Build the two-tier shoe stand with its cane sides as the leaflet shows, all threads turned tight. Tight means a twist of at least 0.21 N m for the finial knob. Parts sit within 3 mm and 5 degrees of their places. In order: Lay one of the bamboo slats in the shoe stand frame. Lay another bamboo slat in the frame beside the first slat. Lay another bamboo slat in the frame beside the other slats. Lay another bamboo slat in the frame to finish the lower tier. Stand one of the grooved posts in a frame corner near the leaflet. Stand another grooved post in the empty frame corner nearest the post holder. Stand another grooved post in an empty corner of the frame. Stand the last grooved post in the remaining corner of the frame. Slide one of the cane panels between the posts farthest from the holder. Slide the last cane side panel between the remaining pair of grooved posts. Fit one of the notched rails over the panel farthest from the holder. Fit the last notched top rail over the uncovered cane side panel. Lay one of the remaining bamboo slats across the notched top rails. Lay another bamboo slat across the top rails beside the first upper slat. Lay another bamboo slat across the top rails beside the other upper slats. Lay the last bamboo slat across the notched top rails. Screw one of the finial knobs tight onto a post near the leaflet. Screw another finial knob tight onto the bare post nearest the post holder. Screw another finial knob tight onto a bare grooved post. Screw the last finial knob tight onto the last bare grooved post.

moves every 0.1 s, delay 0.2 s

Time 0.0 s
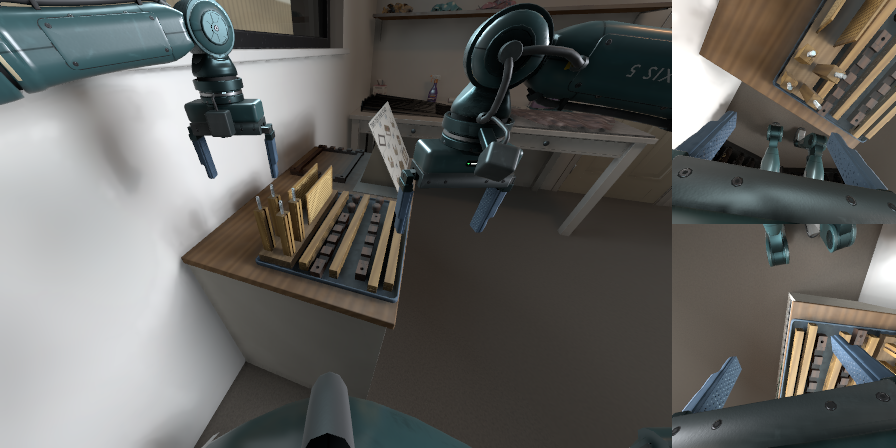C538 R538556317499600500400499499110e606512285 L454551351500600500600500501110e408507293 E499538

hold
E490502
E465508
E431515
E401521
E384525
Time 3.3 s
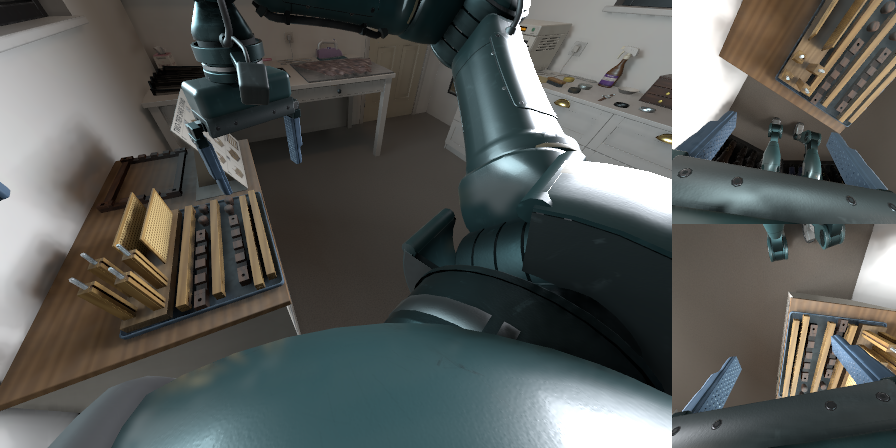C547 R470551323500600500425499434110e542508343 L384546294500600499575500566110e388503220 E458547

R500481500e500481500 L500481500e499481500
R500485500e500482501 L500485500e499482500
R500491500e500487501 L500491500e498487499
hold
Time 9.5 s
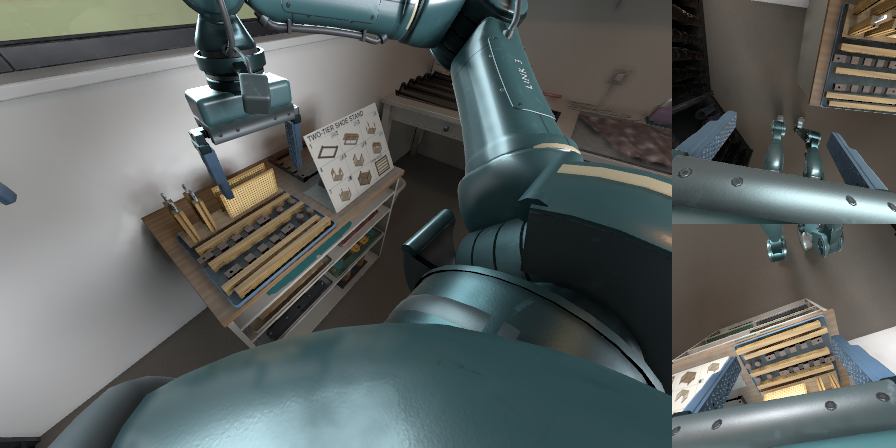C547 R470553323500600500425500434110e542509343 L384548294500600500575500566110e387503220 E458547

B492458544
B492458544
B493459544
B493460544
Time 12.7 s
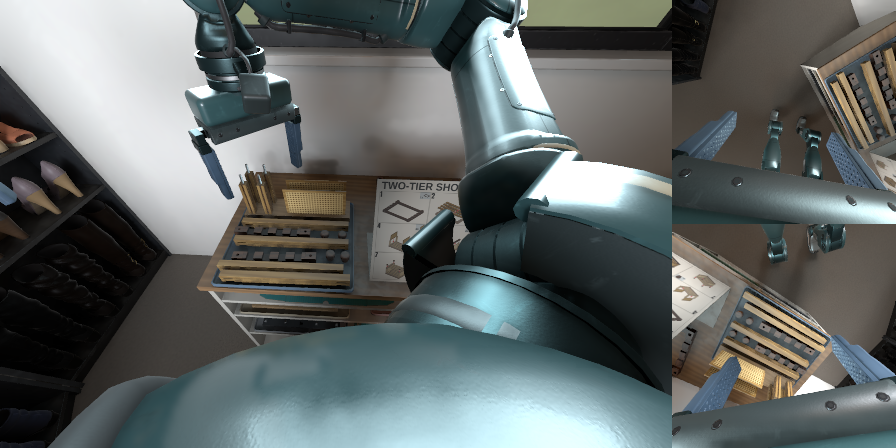C547 R470553323500600500425500434110e542509343 L384548294500600500575500566110e387503220 E458547

B496482519
B496483518
B497484517
B497485516
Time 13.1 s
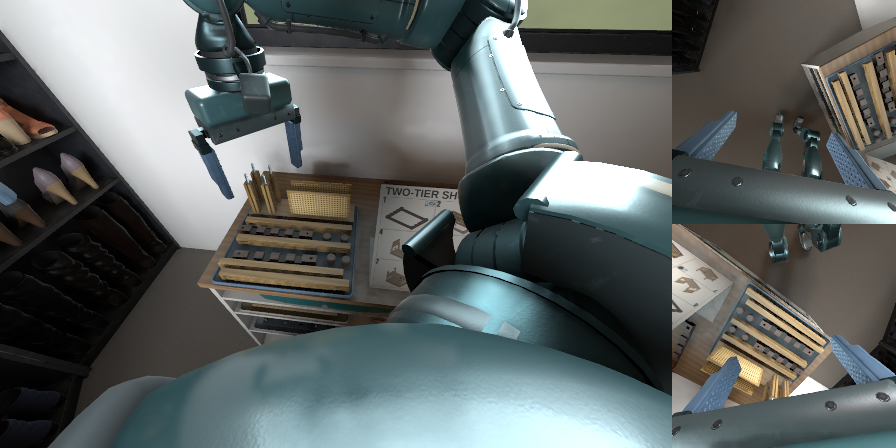C547 R470553323500600500425500434110e542509343 L384548294500600500575500566110e387503220 E458547

B497487514
B497488513
B498489511
B498490510
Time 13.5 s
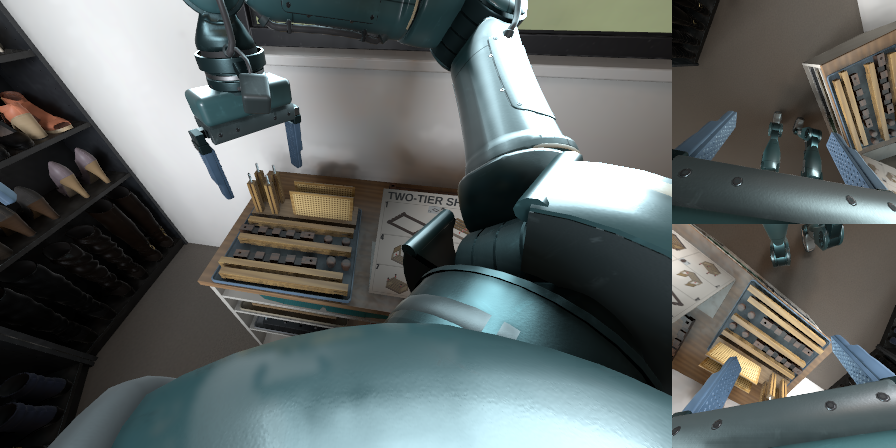C547 R470553323500600500425499434110e542509343 L384548294500600500575500566110e387503220 E458547

B498492509
B498493508
B499495506
B499496504
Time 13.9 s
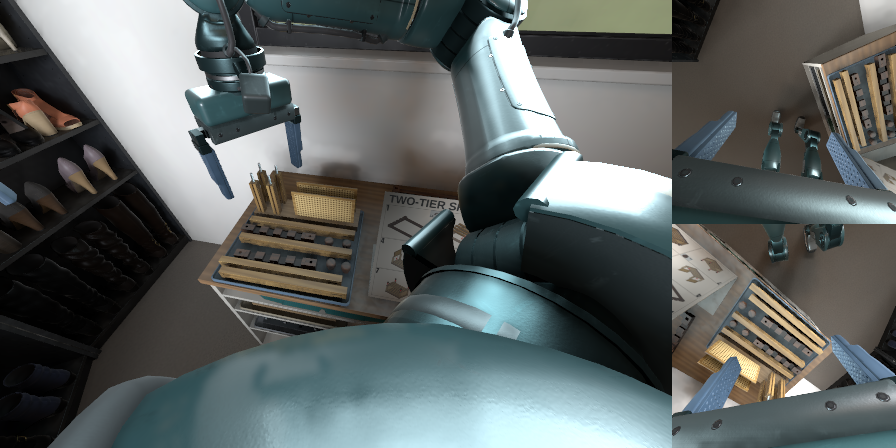C547 R470553323500600500425499434110e542509343 L384548294500600500575500566110e387503220 E458547

B499497503
hold
hold
hold
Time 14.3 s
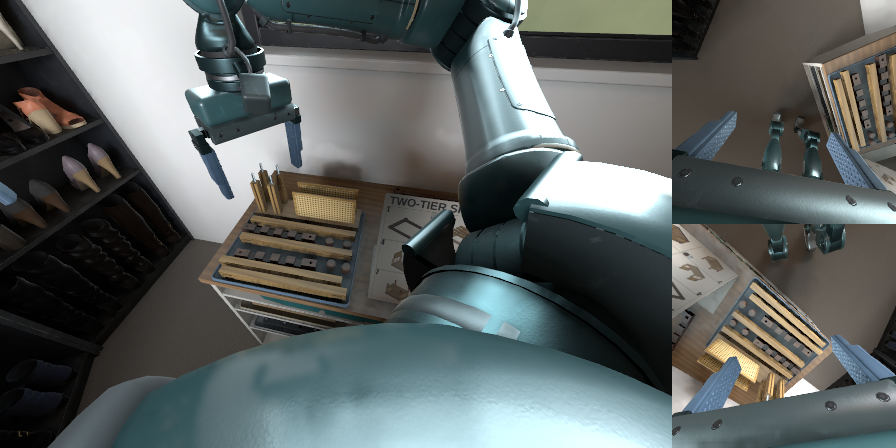C547 R470553323499600500425499434110e542509343 L384548294500600500575500566110e387503220 E458547

hold
B498496500
B494489499
B489481497
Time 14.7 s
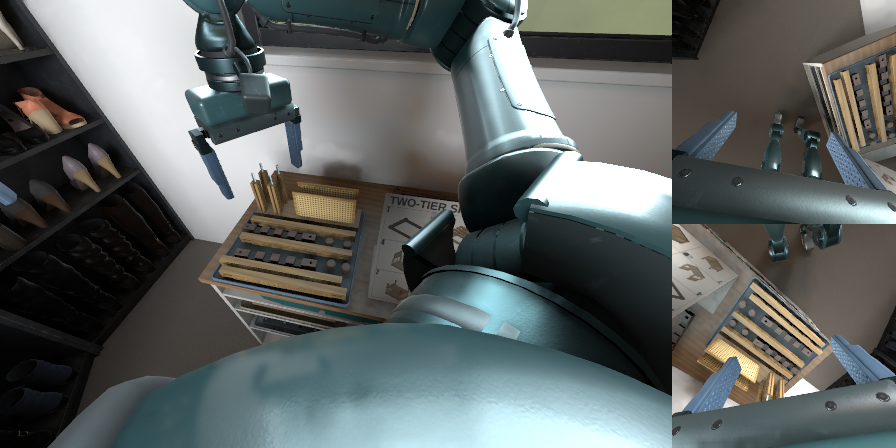C547 R470553323500600500425500434110e542509343 L384548294500600500575500566110e387503220 E458547

B486475496
B484471496
B483471496
B485474497
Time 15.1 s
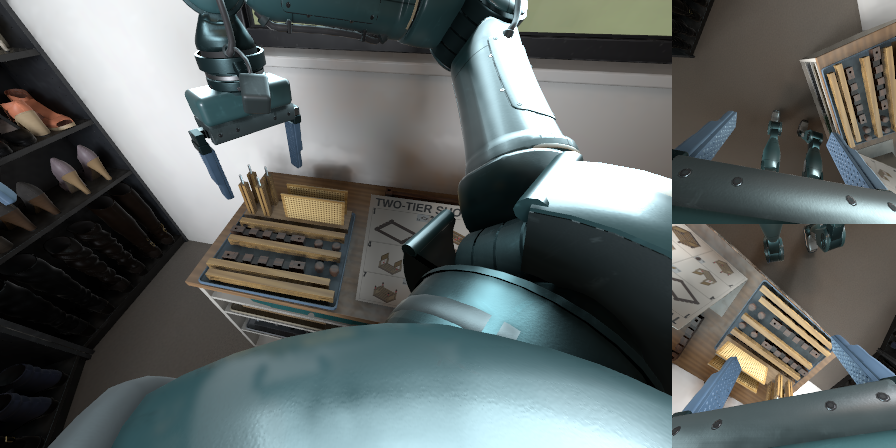C547 R470553323500600500425500434110e540509343 L384548294500600500575500566110e385503219 E458547

B488479498
B493486498
hold
hold
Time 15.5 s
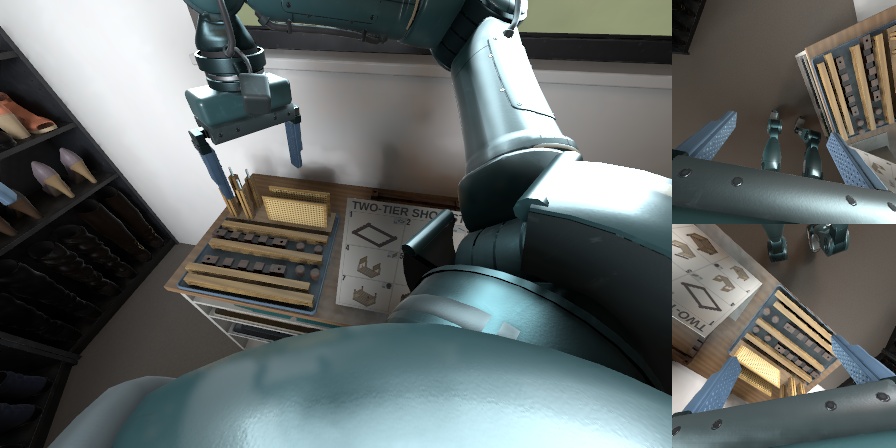C547 R470553323499600500425499434110e542509343 L384548294500600500575501566110e387503220 E458547

hold
hold
hold
hold
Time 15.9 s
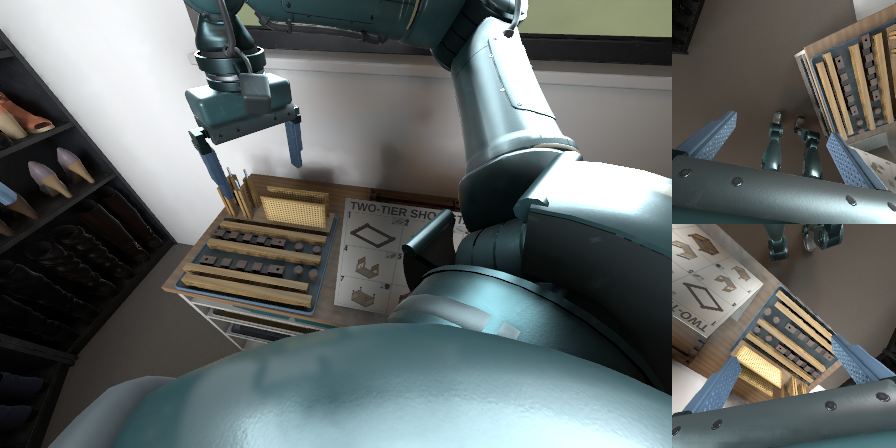C547 R470553323500600500425500434110e542509343 L384548294500600500575500566110e387503220 E458547

hold
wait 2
R502510503500509500460
R503521507500520500460
R505534512500532500460
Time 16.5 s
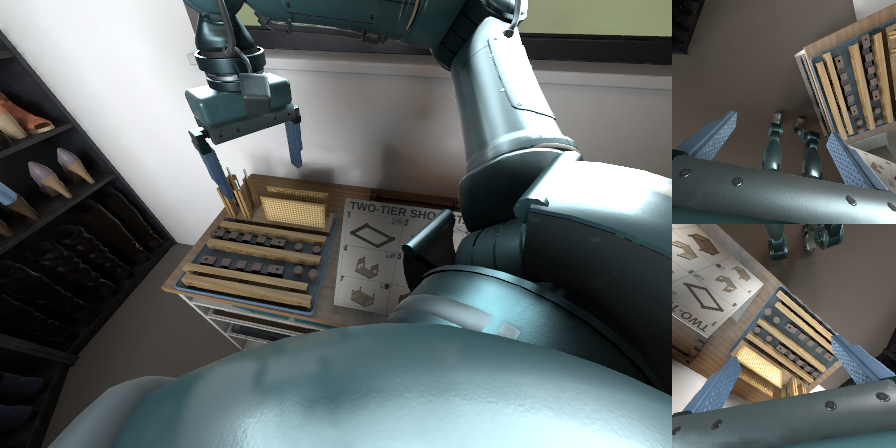C547 R470553324499600500424499435110e543510343 L384548294500600500575500566110e387503220 E458547

R507544515500542500460
R508551517500547500460e512516504
R508553517500549501460e511516503
R508553517500551501460e509517503
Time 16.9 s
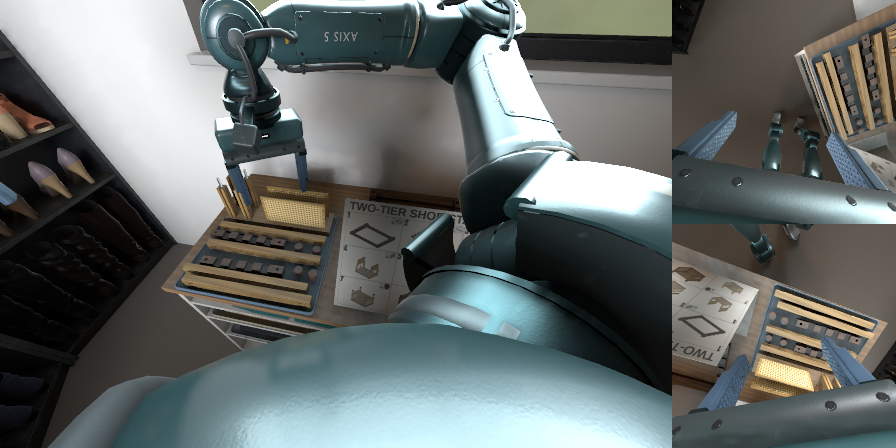C547 R473570329500600500402500482078e547516345 L384548294500600500575500566110e387503220 E458547

R508553518500551500466
R507553518501550500500
R507553518501551500500
R508553518500551500500
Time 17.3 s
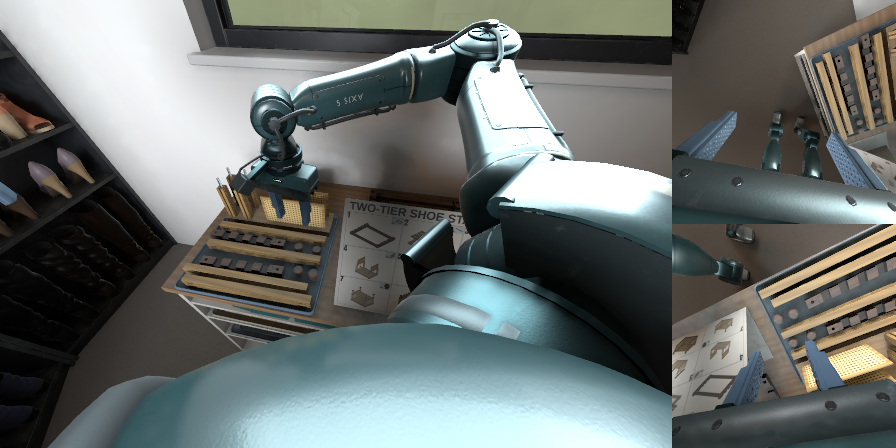C547 R476593337500600500416500555042e549525347 L384548294500600500575500566110e387503220 E458547

R508553517500550500500e498520503
R508550516500548501500e497517502
R507545515501543501500e498519501
R505534512501532500500e497516501
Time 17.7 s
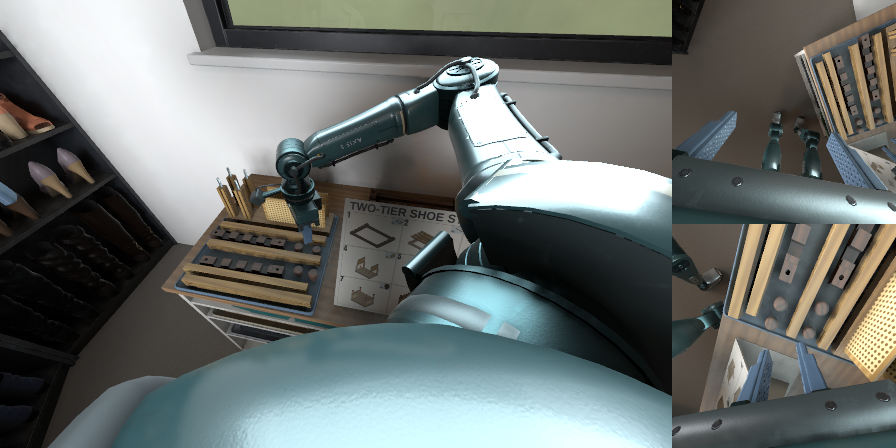C547 R480617344501600500477500597030e549534348 L384549294500600500575500566110e387504219 E458547

R502521507500521500500
R500508503500510500500
R501503500500503500500
hold
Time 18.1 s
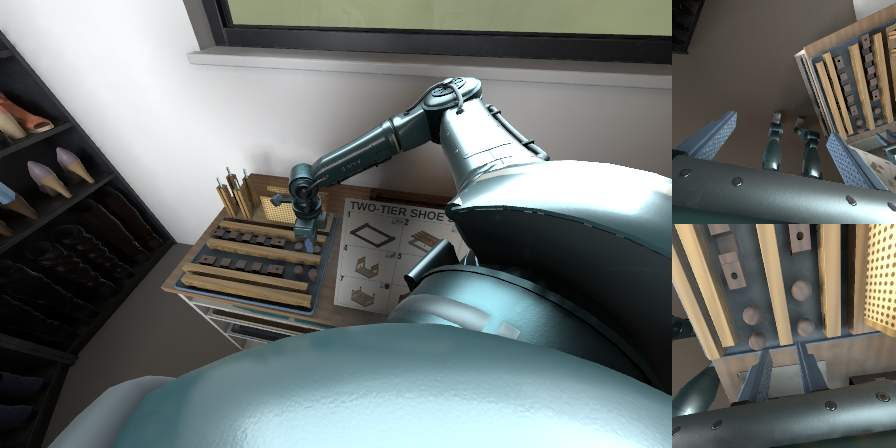C547 R482629349501600500519500598030e547538348 L384548294500600500575500566110e387503220 E458547

hold
R490500502
R479501504
R465504507
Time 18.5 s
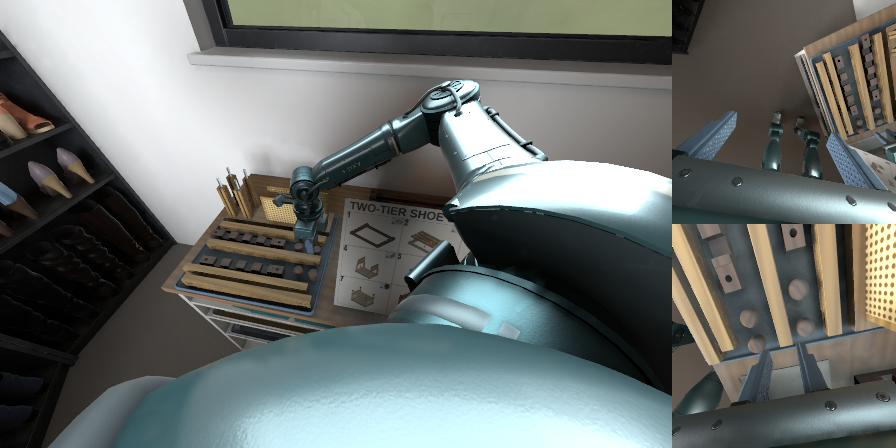C547 R482630349500600500520500598030e546539348 L384548294500600500575500566110e387503220 E458547

R454508509
R447511510
R446512511
R449512510501500501500
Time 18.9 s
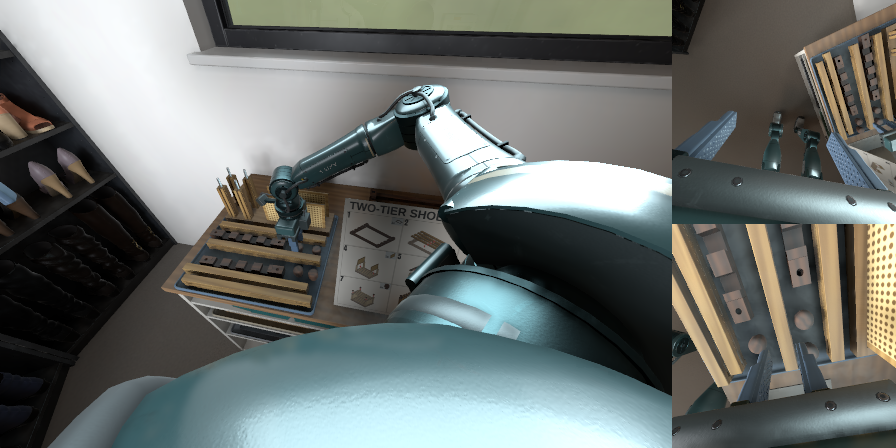C547 R465632352501600500520500598030e528543348 L384548294500600500575500566110e387503220 E458547

R454511509
R465509507
R478506504
R490503503
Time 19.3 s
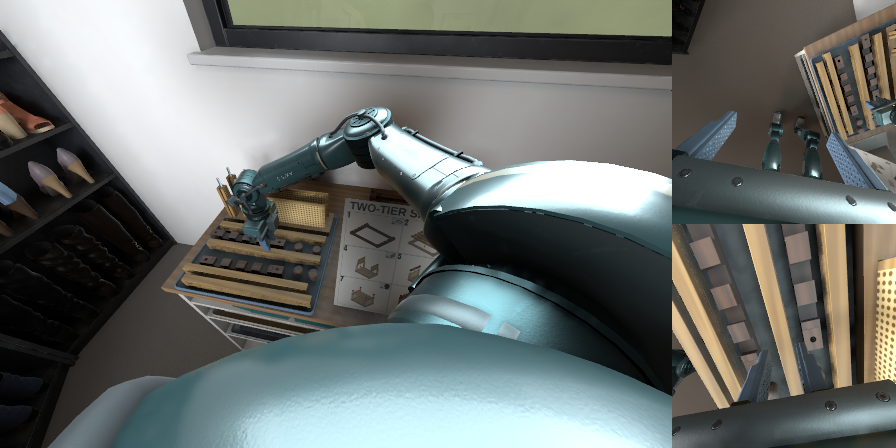C547 R444637356500600500520500598030e509550343 L384548294500600500575500566110e387503220 E458547

hold
R500500500
hold
R500501500
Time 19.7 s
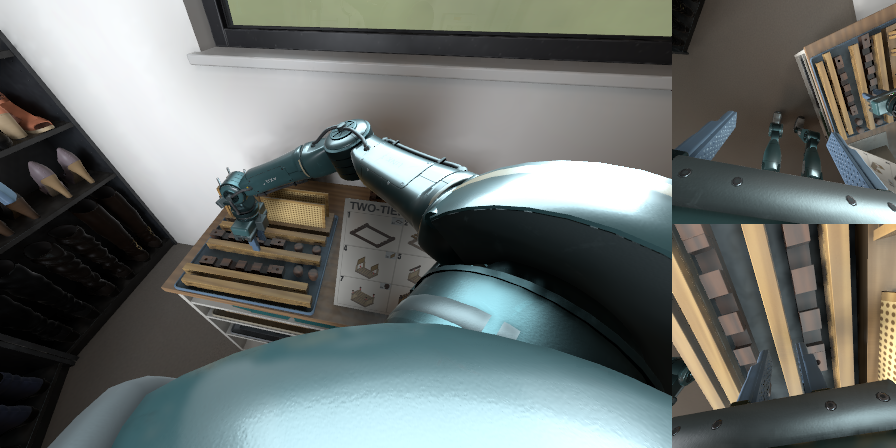C547 R440638357500600500520500598030e506551341 L384548294500600500575500566110e387503220 E458547

R500509500
R501518500
R501521499
R500518499
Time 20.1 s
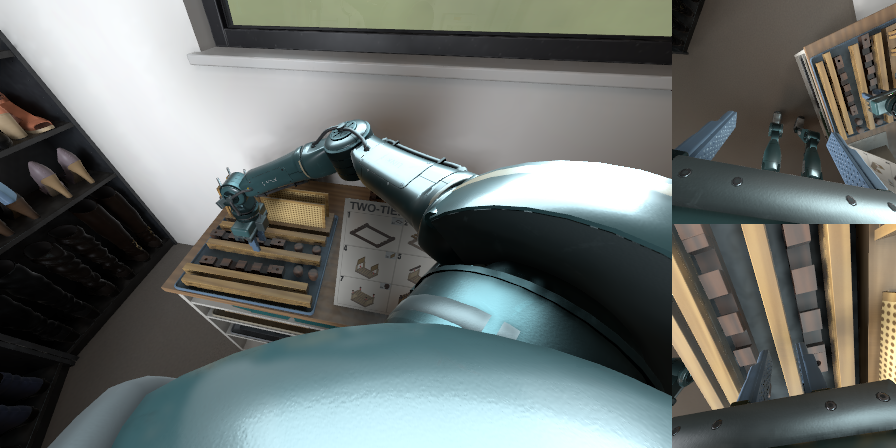C547 R440641357500600501520500598030e506553341 L384548294500600500575500566110e387503220 E458547

R500510499
R500503500
hold
R500500500500500500470
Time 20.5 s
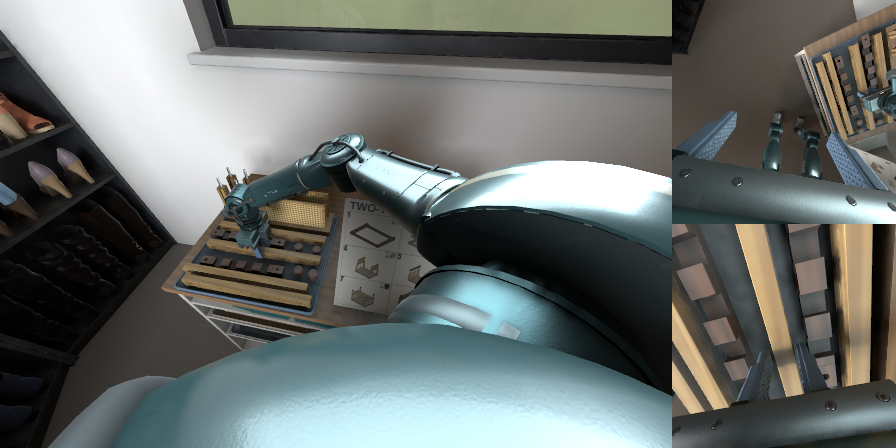C547 R440647357500600501520499598030e504556339 L384548294500600500575500566110e387503220 E458547

hold
hold
R500500500
hold
hold
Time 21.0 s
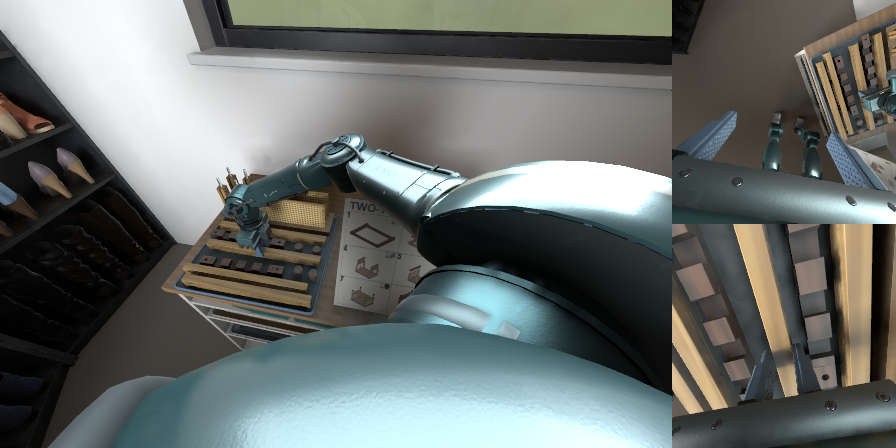C547 R440647357500600501520499598021e504556339 L384548294500600500575500566110e387503220 E458547

R500488500
R500473500e505480507
R501455502
R503443504
R511441514
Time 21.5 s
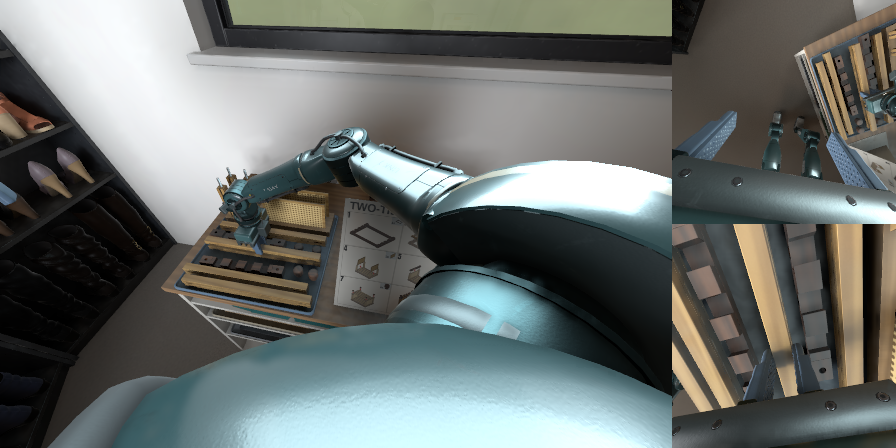C547 R440639357500600501520499598021e507549342 L384548294500600500575500566110e387503220 E458547

R520446525
R530454534
R538461535
R546464527
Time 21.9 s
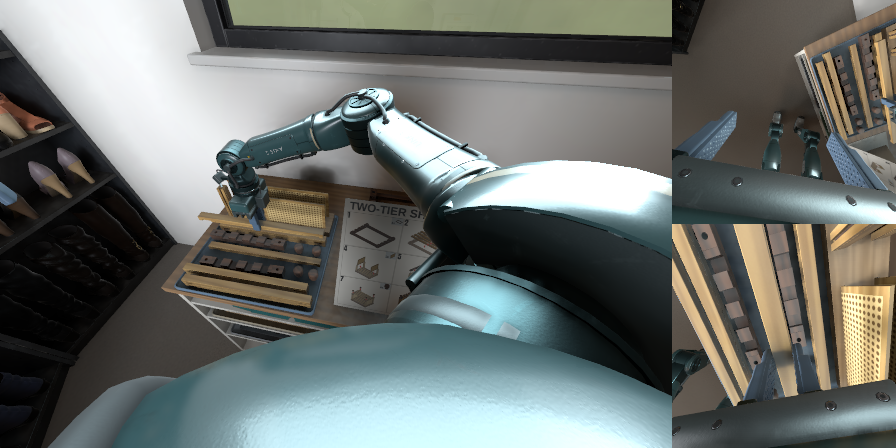C547 R447615365499600501520499598021e518537347 L384548294500600500575500566110e387504220 E458547

R553467517
R559473512e554484501
R562481509
R564490508
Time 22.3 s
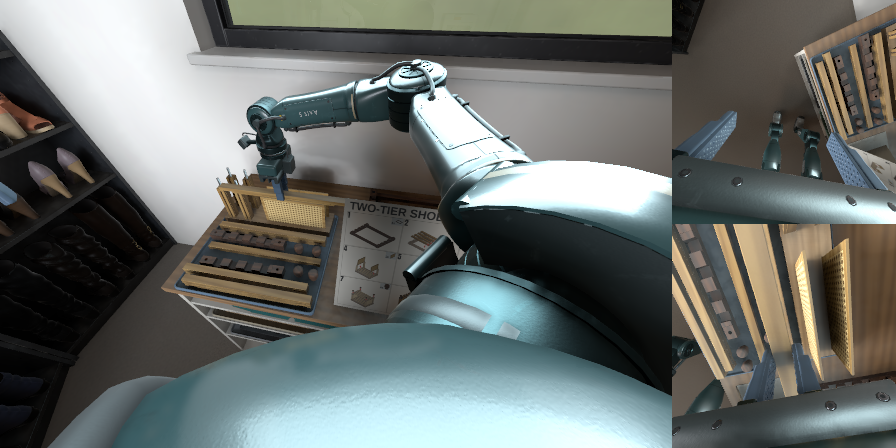C547 R468600375499600501520499598021e540529348 L384548294500600500575500566110e387504220 E458547

R566496509
R566499509500501499500
R566499509
R565499509
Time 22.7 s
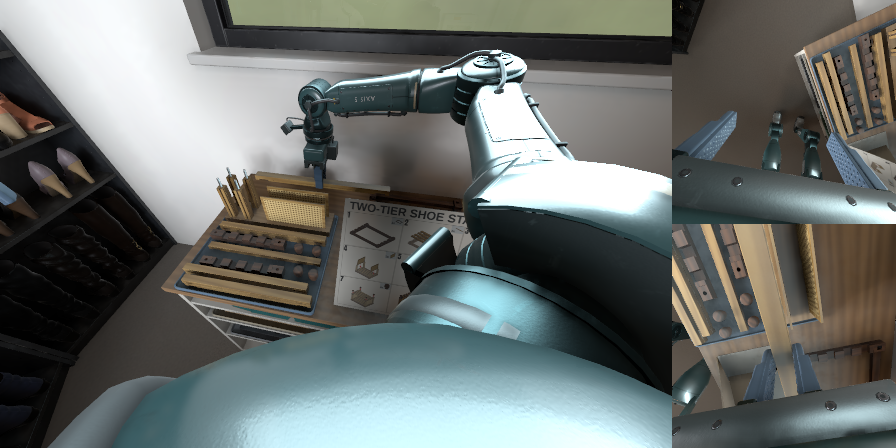C547 R496596379499600501520499598021e565530343 L384548294500600500575500566110e387503220 E458547

R564501509
R560512509
R552526508
R535544505
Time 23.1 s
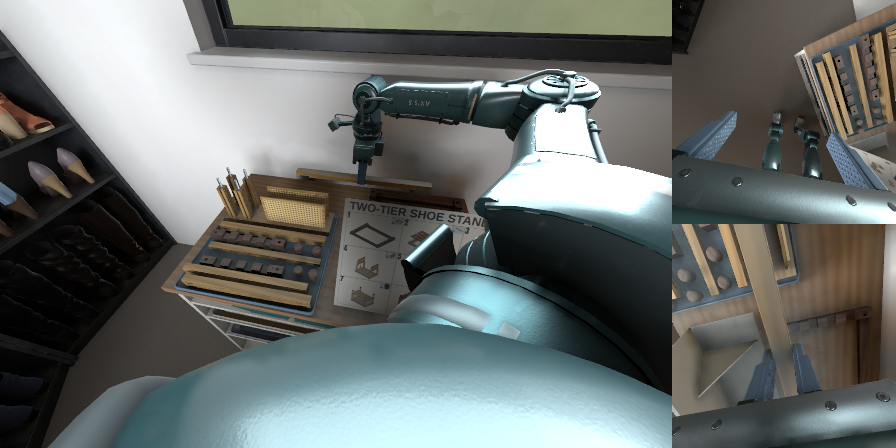C547 R527598383499600501521499598021e584536333 L384548294500600500575500566110e387503220 E458547

R517558502
R506563501
R501558500e485504512
R501544499
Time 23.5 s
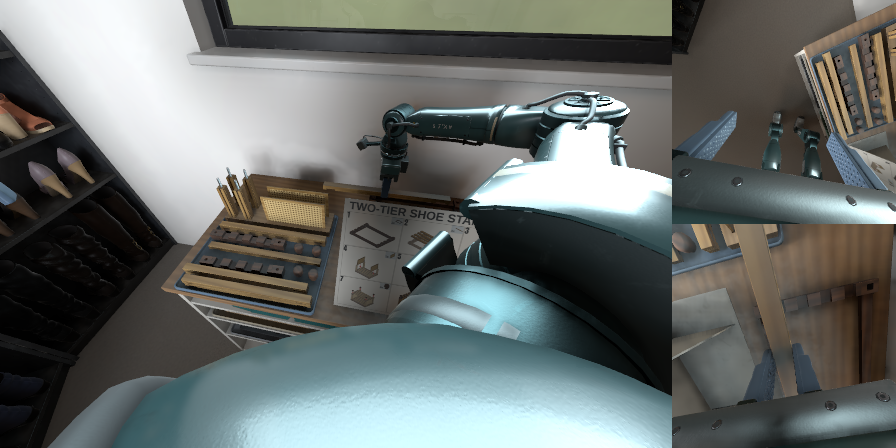C547 R537617384500600500521500598021e585539332 L384548294500600500575500566110e387503220 E458547

R500529499500500500500
R499515500
hold
R499499500
